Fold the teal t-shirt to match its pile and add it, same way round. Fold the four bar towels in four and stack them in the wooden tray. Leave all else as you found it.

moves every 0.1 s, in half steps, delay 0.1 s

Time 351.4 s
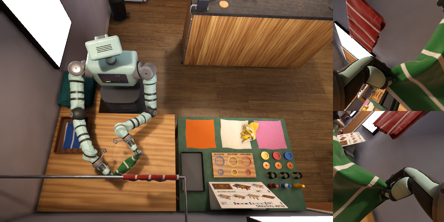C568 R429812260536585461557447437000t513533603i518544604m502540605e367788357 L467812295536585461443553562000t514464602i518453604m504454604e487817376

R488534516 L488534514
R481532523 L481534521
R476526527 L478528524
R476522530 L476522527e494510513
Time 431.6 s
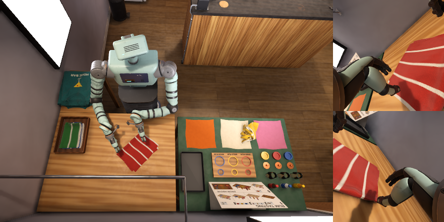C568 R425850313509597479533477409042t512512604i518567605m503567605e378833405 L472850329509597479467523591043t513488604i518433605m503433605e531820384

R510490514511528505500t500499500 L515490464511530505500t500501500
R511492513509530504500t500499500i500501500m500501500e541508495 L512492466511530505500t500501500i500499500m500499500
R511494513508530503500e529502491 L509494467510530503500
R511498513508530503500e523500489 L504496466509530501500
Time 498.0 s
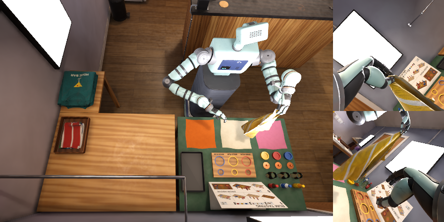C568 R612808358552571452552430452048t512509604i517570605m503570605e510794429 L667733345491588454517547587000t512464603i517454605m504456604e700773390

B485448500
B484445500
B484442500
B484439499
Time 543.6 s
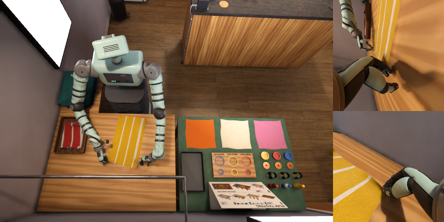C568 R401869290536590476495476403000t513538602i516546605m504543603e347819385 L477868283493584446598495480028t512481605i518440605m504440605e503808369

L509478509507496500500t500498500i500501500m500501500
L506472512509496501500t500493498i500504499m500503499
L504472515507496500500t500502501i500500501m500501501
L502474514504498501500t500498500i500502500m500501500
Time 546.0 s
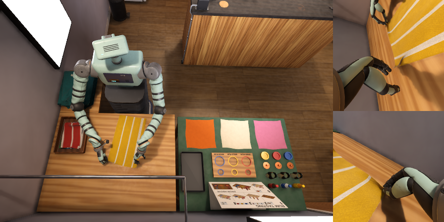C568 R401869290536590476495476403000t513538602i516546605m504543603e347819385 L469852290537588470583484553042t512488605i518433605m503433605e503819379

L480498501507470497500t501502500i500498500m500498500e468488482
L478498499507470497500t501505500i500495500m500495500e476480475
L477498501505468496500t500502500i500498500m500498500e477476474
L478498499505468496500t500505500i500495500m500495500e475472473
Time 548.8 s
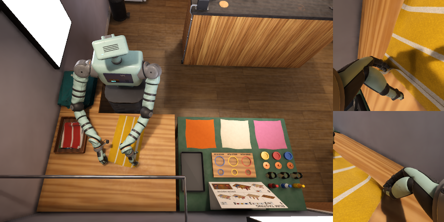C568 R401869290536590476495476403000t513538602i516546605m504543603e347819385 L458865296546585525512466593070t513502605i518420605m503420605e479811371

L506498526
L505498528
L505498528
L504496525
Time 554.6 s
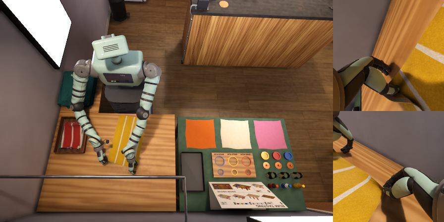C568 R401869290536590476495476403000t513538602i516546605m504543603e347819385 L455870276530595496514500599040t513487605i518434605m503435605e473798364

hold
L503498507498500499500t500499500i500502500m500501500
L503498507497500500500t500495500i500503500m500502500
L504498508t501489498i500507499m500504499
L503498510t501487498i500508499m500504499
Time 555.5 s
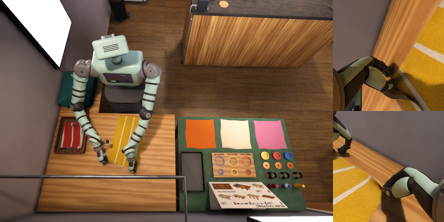C568 R401869290536590476495476403000t513538602i516546605m504543603e347819385 L456870278530595495514501599014t514469602i517445604m503442604e478802365

L503496507i500496502
L503496507t500502501i501499501m500502500
L503498507
L503498507t500498500i500501500m500502500
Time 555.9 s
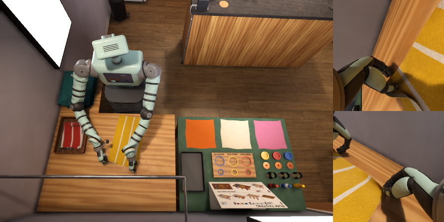C568 R401869290536590476495476403000t513538602i516546605m504543603e347819385 L456870278530595495514501599025t513480605i517442605m503442605e480803365

L501498508t500495499i500503499m500501500
L501498508t500491498i500507499m500502500
L501498508t501486496i500510497m500503498
L503498507t501488497i500508498m500504499
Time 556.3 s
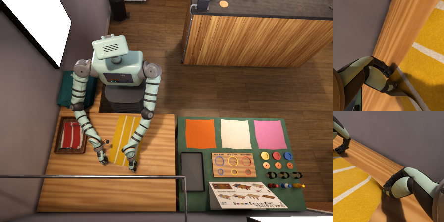C568 R401869290536590476495476403000t513538602i516546605m504543603e347819385 L456870279530595495514501599019t513475604i518445605m503444605e481804366

L503498507t501489497i500508498m500504499
L503496507t501491497i500506498m500504499
L503496507497500500500t501492497i499506498m500504499
L503496507t501492497i499507498m500504499
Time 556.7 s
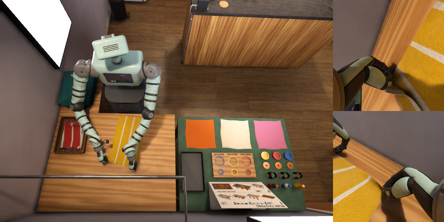C568 R401869290536590476495476403000t513538602i516546605m504543603e347819385 L456870280530595495514501599001t514464601i518452603m503448604e482805366

L500496507t501491497
L500496507i500508498m500502500
Lt501490496i500509497m500502500
Lt501490496m500503500
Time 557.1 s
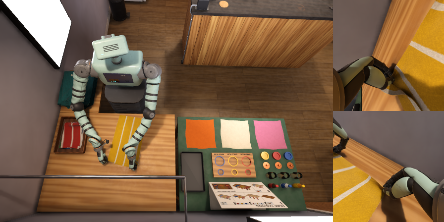C568 R401869290536590476495476403000t513538602i516546605m504543603e347819385 L456870280530595494514502599000t514464602i517452604m503452603e484807367

Lt501492497i499508497m500502500
Lt500497499i499504499m500500501
Lt500499500
hold
Lt500498500i500504499
hold
Lt500497499
L502498504t500496499i500504499m500501500
hold
Lt500495498i500505498
L502498504t501493498i500507498m500502499
Lt501491497i500508497m500503499
Lt501489495i500510496m500503498e503490492
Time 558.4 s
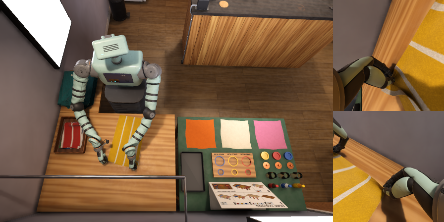C568 R401869290536590476495476403000t513538602i516546605m504543603e347819385 L456870280530595494514502599000t513464603i517453605m503453604e484807367

Lt501486494i499511495m500504498e509478484
Li499512496e509470480
Lt501486494i499512495e505466479
Le502466480
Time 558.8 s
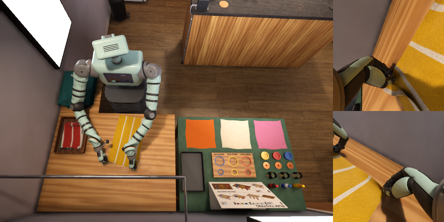C568 R401869290536590476495476403000t513538602i516546605m504543603e347819385 L456870281530595493514502599000t514464603i518454605m503456603e487801363

L503498502e498466482
Le494466481
Le487466484
Le483468486
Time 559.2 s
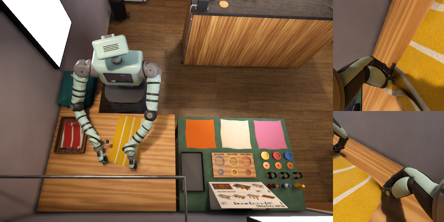C568 R401869290536590476495476403000t513538602i516546605m504543603e347819385 L456870281530595493514502599000t514464603i518454605m503456603e487796360

Le479468488
Le475470490
R502494501 L503494502e479472492
R502484501500502500500 L503482502500500503500e500470490
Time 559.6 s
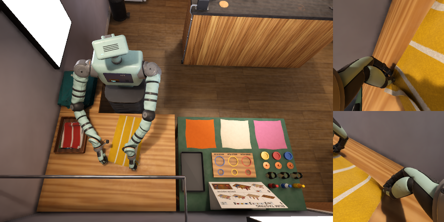C568 R401869290536590476495476403000t513538602i516546605m504543603e347819385 L456870281530595494514502599000t514464603i518454605m503456603e484788357

R500472503503506500500 L501468506500500507500t501488495i498510496m501501500e522464486
R501458506503510500500 L503454510499500512500t500494498i499506498m501499501e538452485
R503446507503510500500 L504442512498502516500t500496498i499505498m500498501
R501444508504510501500 L504438515498502516500t500494498i500507498m500499501
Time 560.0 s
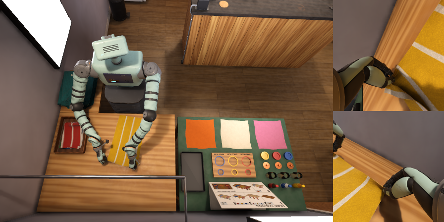C568 R401862290535590475490477403000t513538602i516546605m504543603e346819385 L456863281524597493514504599000t513464603i518453605m504455603e491775353

R501446508 L501440516500500514500t501492497i499508497m500501500
R499446509502500501500e484482491 L500442517502498511500t501489496i499509496
R497446510502496501500 L501444520501494508500t501487495i499510496m500503499
R498446513502494501500 L500444524501494508500t502486494i499511495
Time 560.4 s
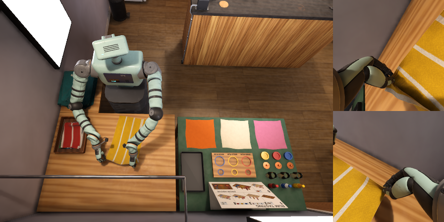C568 R401852292534591476487479403000t513538602i516546605m504543603e344817385 L456852284515599492514506599000t513464603i517454605m504455604e498767353

R497444515502494501500 L499444526500494510500t502485493i499512495m500503498
R497444518503494502500 L499444529499494509500m500503498e524456505
R497446518503494502500 L501446533500494507500
R496446517502492501500 L500448534501494508500
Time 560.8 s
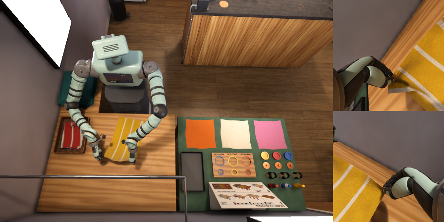C568 R400840295534592479492481402000t513538602i516546605m504543603e339813384 L456840289508599492509507599000t513464603i516453605m503455604e505757354

R497446518502492501500 L498448533501494508500
R496448517502494501500 L498450533501492508500
R494448515502494501500 L496450534501492508500
R494450515500492503500 L496450534498492506500
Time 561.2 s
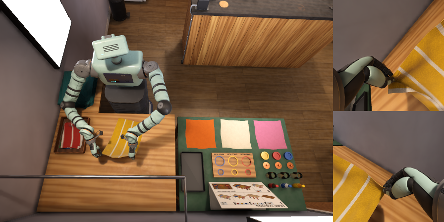C568 R399829298534592482497482402000t513538602i516546605m504543603e335809382 L455829296502600493503507600000t513464603i516453605m503455604e511748356

R494452515500490503500 L496452534498490503500e500460510
R493452517500488503500 L491452533500488503500e496458509
R488450516500488503500 L487452535500488503500
R488452516500488503500 L486454537499490502500
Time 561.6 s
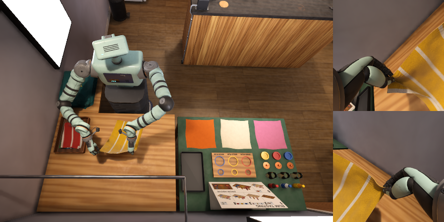C568 R398819301533593485504482402000t513538602i516546605m504543603e330803381 L454819303499600492495508600000t512464603i516453605m503455604e512739358

R490454517500488503500 L488454538500490500500t502487495m501503499
R488452516500490503500 L486452537499488502500t502489495i501510496m501502499
R487454515499490502500 L483454537499488502500t502491497i501509497
R485454514499488502500 L482456539499488502500t501493497i500508497m500501499
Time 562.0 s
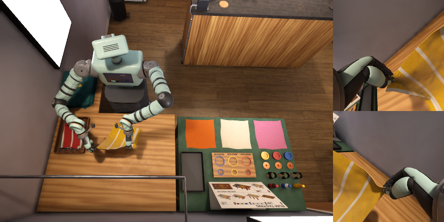C568 R395809305533594488513482402000t513538602i516546605m504543603e325796381 L451809311498600491487509599000t513464603i517453605m504455604e511731361

R487454515500488503500 L479456539499488502500t500495498i499506498m499500500
R487454515499490504500 L479454539499488502500
R485456514499490504500 L481456538499490502500
R486456512500488503500 L480456535499490502500
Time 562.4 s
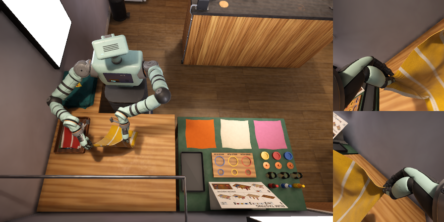C568 R391799308531594489522482404000t513538602i516545605m504543603e321790381 L446800319498599489478510597000t513464603i518453605m503455604e506723363

R487456511500488503500 L479456537499488502500m501500500
R486454510499488502500 L479456537499488502500
R487456508499488502500 L480456535499488502500
R488456506499486504500 L478456534499486502500
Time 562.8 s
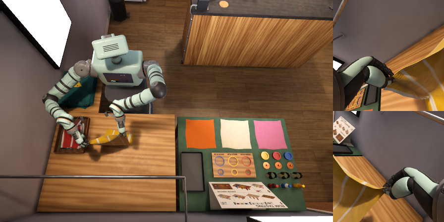C568 R388790310530595492531482406000t513538602i516545605m504543603e318783381 L441790327497599488469511595000t513464603i518453605m504454604e500714367

R490456507499486504500 L477456535498484503500
R490456507498486503500 L478456534498484503500
R488456506498484503500 L477456533497486500500
R488454506498484503500 L474456533497486500500
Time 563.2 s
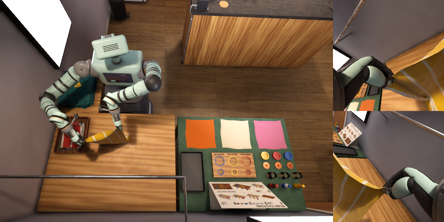C568 R385781311529596494541482410000t513538602i516545605m504543603e316777381 L436781334497599486458511590000t513464603i518453605m504454604e493706374

R489456505498484503500 L472458532498484503500
R489458505498484503500 L472458532498484503500
R489458505498486503500 L472458532496484502500
R489458505498486503500 L471458534496484502500e454472548
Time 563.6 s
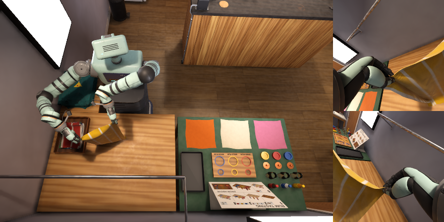C568 R382772312527596496552482417000t513538602i516545605m504543603e316772380 L429772341497599483448513584000t513464603i518453605m504454604e484698381

R490458503499486504500 L471460531499486502500e456476548
R494466505499488504500 L477466525499488502500e467486533
R498476503498492503500 L486476517499492502500
R500488500 L494488508499496502500
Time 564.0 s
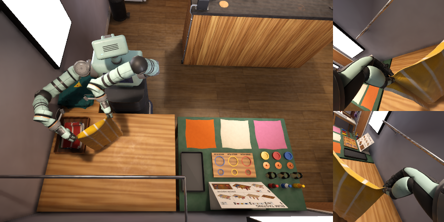C568 R379764312525597498561483422000t513538602i516545605m504543603e317767378 L423764347498598481439514578000t513464603i518453605m504454604e475693391

R502494501500498500500
R503496502 L503496502
hold
hold
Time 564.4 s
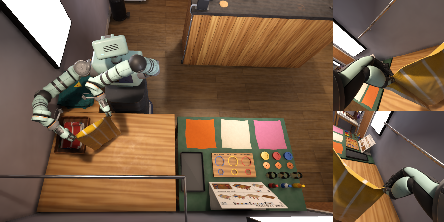C568 R379763312524597498562483424000t513538602i516545605m504543603e317766378 L422763347498598481437514577000t513464603i518453605m504454604e474693392

hold
R503498502
R505498503
hold
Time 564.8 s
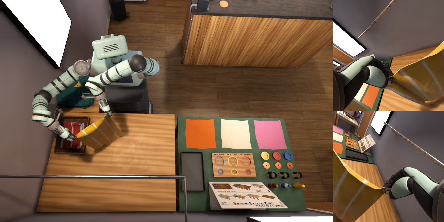C568 R379763312524597498562483424000t513538602i516545605m504543603e317766378 L422763348498598481437514577000t513464603i518453605m504454604e474693392

hold
hold
hold
hold
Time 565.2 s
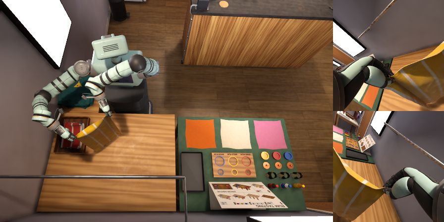C568 R379763312524597498562483424000t513538602i516545605m504543603e317766378 L422763348498598481437514577000t513464603i518453605m504454604e474693392

hold
hold
hold
hold
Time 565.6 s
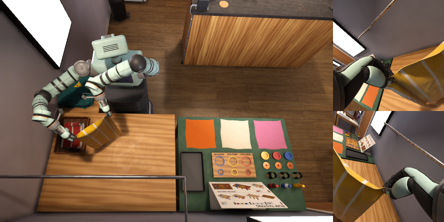C568 R379763312524597498562483424000t513538602i516545605m504543603e317766378 L422763348498598481437514577000t513464603i518453605m504454604e474693392

hold
hold
hold
hold
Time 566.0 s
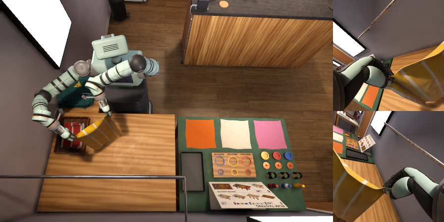C568 R379763312524597498562483424000t513538602i516545605m504543603e317766378 L422763348498598481437514577000t513464603i518453605m504454604e474693392

hold
hold
hold
hold
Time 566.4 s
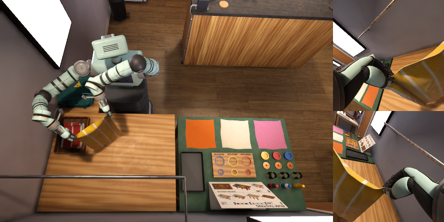C568 R379763312524597498562483424000t513538602i516545605m504543603e317766378 L422763348498598481437514577000t513464603i518453605m504454604e474693392

hold
hold
hold
hold
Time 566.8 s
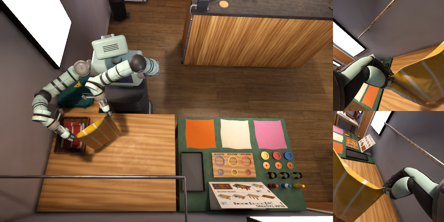C568 R379763312524597498562483424000t513538602i516545605m504543603e317766378 L422763348498598481437514577000t513464603i518453605m504454604e474693392

hold
L503498502500506500500
L503498502500514497500
R502496501 L503498502500522497500
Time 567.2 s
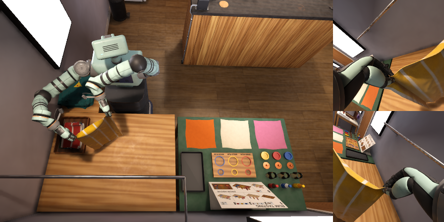C568 R379763312524597498562483424000t513538602i516545605m504543603e317766378 L422763348498598481440514579000t513464603i518453605m504454604e475693392

L505496503501528498500
L505496503501530498500
L505498503501530498500
R502498501 L505498503501530498500
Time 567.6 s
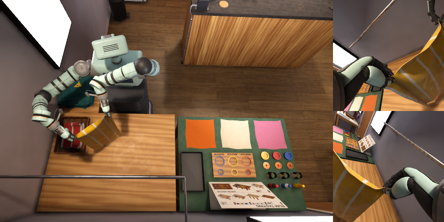C568 R379763312524597498562483424000t513538602i516545605m504543603e317766378 L422763348496598482461515591000t513464603i518453605m504454604e483694388

L503498502501530498500
R502496501 L503498502501530498500
L503498502501532498500
L503496502500532497500
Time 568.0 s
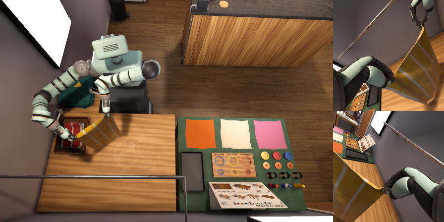C568 R379763312525597498562483424000t513538602i516545605m504543603e317766378 L422763348493599484484514598000t513464603i518453605m504454604e492697383

R500496503 L505496503500530497500
L505498503501530498500e540528472
L503498502501530498500
R502498501 L503498502501524498500
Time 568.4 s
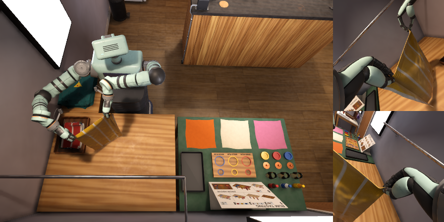C568 R378763312524597498562482424000t513538602i516545605m504543603e317766378 L423763348492599486505514599000t513464603i518453605m504454604e498701379

L503498502500516500500
L503498502500508500500
hold
L502496504
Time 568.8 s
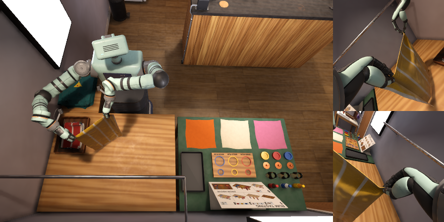C568 R378763312524597498562483424000t513538602i516545605m504543603e317766378 L423763348491599487515514598000t513464603i518453605m504454604e503704377

hold
R503496502
hold
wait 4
R510496497 L510498497
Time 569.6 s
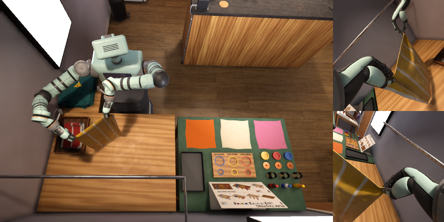C568 R378763312524597498562483424000t513538602i516545605m504543603e317766378 L423763348491599487515514598000t513464603i518453605m504454604e503704377

R520498492500502500500 L520498492
R530498485500504500500 L532498483
R537496479497504500500 L539498479
R541498477497504500500 L542500476
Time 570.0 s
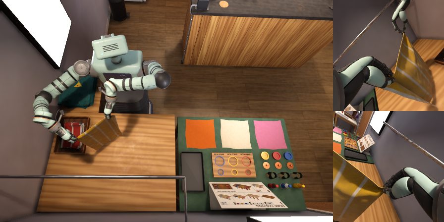C568 R382763309525597498561483423000t513538602i516545605m504543603e319766375 L426763346491599487515514598000t513464603i518453605m504454604e507705377

R539498479498506499500 L541498477
R538496481498506499500 L539498479
R538496481498504499500 L539498479
R538498478498504499500 L539498476
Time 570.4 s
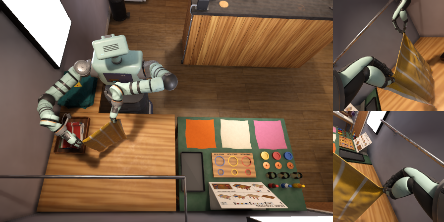C568 R390763304525597496558482421000t513538602i516545605m504543603e325765370 L435763340491599487515514598000t513464603i518453605m504454604e516709377

R538498478497504500500 L539498476500498500500
R538498478497506500500e537504475 L541498477
R537498479 L541498477
R538498481498504499500 L539498476
